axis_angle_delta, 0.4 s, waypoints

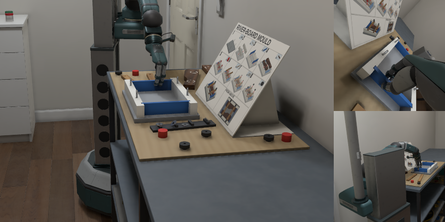R 205 -775 929, -7 -1 -100, 27 -96 -1, 5, tips 16 34 125, 22 55 126, 4 54 125. Base. Camera 264 -2430 1405, -1 94 -34, 100 2 2

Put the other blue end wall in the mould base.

position: 0.0 0.1 -0.3; gripper: 1.2; thumb: 0.0 -0.5 0.0; index: 0.0 0.4 0.0; middle: 0.0 0.4 0.0
base: 0.0 0.0 0.0
